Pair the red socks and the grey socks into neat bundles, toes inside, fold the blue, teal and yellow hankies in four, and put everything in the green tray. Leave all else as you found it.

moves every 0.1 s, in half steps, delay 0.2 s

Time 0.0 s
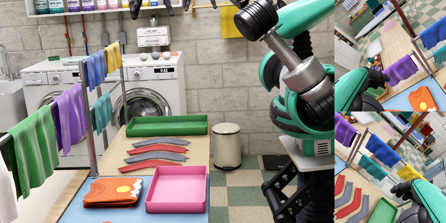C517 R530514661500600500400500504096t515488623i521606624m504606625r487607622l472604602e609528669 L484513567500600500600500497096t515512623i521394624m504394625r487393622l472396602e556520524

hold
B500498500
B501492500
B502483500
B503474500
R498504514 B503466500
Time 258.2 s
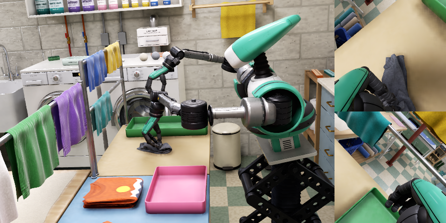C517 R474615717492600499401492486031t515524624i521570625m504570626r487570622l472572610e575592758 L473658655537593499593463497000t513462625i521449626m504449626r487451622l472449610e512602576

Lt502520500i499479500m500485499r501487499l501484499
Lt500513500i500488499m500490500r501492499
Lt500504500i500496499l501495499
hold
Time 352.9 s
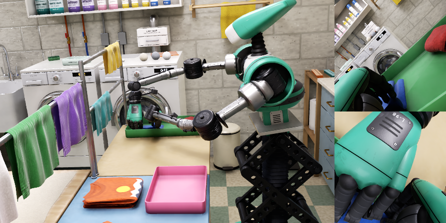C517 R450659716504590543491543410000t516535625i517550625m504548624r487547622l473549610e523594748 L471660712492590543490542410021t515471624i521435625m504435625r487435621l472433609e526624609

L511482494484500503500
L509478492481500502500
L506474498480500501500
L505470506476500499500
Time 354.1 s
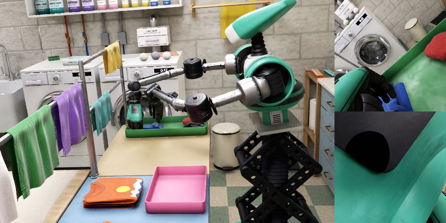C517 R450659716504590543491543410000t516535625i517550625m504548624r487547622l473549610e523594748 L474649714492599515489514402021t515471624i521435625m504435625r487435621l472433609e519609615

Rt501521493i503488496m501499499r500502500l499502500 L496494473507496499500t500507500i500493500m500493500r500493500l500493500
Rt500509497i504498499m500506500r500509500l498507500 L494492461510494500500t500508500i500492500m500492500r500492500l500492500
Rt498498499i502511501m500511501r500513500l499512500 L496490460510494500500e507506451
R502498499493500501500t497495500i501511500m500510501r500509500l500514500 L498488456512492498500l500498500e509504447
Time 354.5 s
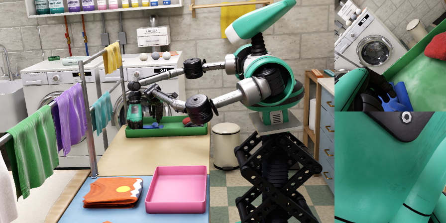C517 R450660716504590543491543410000t517535625i519550626m504549625r488548622l472550609e523594748 L473648711492598518491517402029t515475624i521431625m504431625r487431621l472428609e520610610

R501496502483500501500t497493500i501512499m500512501r500508500l501507500 L496484454512490498500
R501490504474500503500t499496500i501505499m500510500l501504500 L497482451510486497500
R503488503471500503500t500499500i500501500 L498480450509482498500
R501484502471500503500 L500478446509478498500
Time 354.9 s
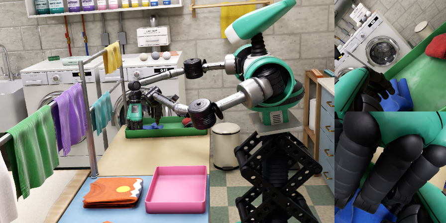C517 R450659716504593535490536407016t515531624i521563625m504561625r487561621l472564609e524595752 L472645702491596525498525403037t515479624i521427625m504427625r487427621l472425609e523611598

R500480497473502504500m500499500 L500474446510474497500
R500474497474504503500m500497501 L502472445509470495500
R500470497477508503500m500497501e514498530 L503472446509468495500
R500472500483514504500m500498500e512492531 L501468448507466497500
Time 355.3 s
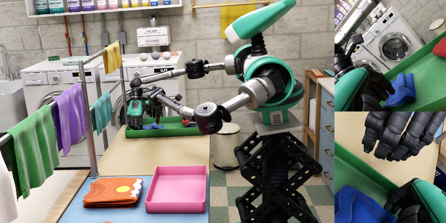C517 R450656714502599516489516402019t515531624i521563626m504566625r487563622l472565609e527597759 L472640691488595530515532406037t515479624i521427625m504427625r487427621l472425609e528611585

R501478504488518502500 L500466449507464497500
R502480509493522501500 L500464452506464495500
R503478510493526501500 L501464456506466495500e526476459
R504476515494530502500 L500462462506468498500e522478467
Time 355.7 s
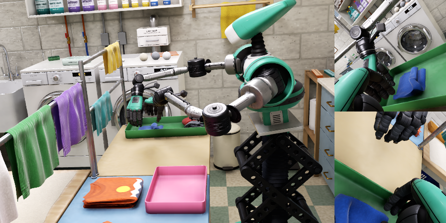C517 R450651714501600504479505402017t515531625i521563626m504563625r487563622l472565609e530596765 L472634680482593532538537415037t515479624i521427625m504427625r487427621l472425609e535607573

R504476517496532501500 L498462463504468499500e520482471
R502478519496534501500 L497464467504468499500e517486479
R502480519496536501500 L492462468503470500500
R503484523498538501500 L490462472501470502500
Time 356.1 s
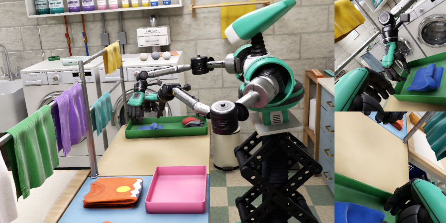C517 R450645718500600500455500411017t515531625i521563625m504563625r487563622l472565609e535594773 L472625671476592531559539430037t515479624i521427625m504427625r487427621l472425609e539604567

R506488526500536500500 L490464475501472502500
R505486529500534500500 L488464479501474502500
R504488530500534500500 L487464480500474503500
R504490530500532500500 L487468484500476503500
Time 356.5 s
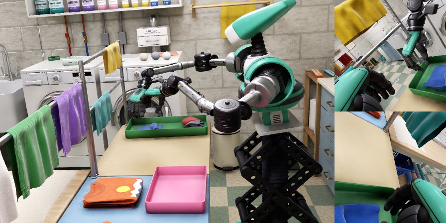C517 R451643722500600500436499423017t515531625i521563626m504563625r487563622l472565609e541591780 L470618666469591527570541442037t515479624i521427625m504427625r487427621l472425609e540602565

R505494529502530499500 L489470486500478503500
R504496527500526497500 L488472489500482503500
R502496522500520500500e510486510 L491476492500484503500
R502498512500512500500 L495486497
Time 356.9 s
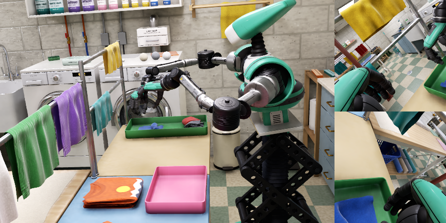C517 R452641729500600500420500440017t515531625i521563626m504563625r487563622l472565609e545589784 L467612663464591522578542455037t515479624i521427625m504427625r487427621l472425609e539600566

L499494498
hold
hold
R501502502500504500500t500505500i500495500m500495500r500495500l500494500
